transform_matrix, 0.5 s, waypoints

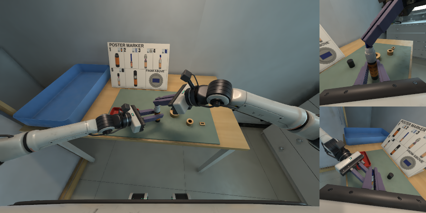R 488 11 924, 43 70 -58, 85 -52 0, 7. L 494 4 828, 48 -80 -37, -86 -51 0, 28. Base. Head 0 49. Camera 148 0 1278, 66 0 -75, 0 -100 0
right matrix: 0.299 0.854 0.427 0.488 0.495 -0.521 0.695 0.011 0.816 0.004 -0.578 0.924; gripper: 0.007
left matrix: 0.190 -0.859 0.475 0.494 -0.312 -0.512 -0.801 0.004 0.931 0.004 -0.365 0.828; gripper: 0.028
base: 0.000 0.000 0.000
head: 0.001 0.851

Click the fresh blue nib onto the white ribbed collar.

right matrix: 0.297 0.854 0.427 0.488 0.492 -0.520 0.698 0.011 0.818 0.003 -0.575 0.924; gripper: 0.035
left matrix: 0.197 -0.857 0.475 0.494 -0.327 -0.514 -0.793 0.005 0.924 0.001 -0.382 0.824; gripper: 0.000
